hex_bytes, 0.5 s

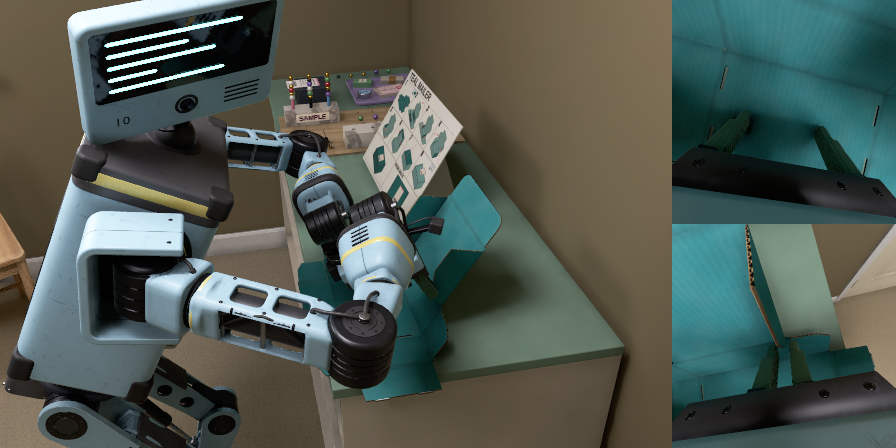R 144 806 1048, 50 86 9, 16 0 -99, 16. L 27 900 1157, 38 92 7, 19 0 -98, 90. Base. Camera 918, -2 53 85, 100 5 0

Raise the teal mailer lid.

7DC8127C4800800800A1D8008008008008008002EB800800800
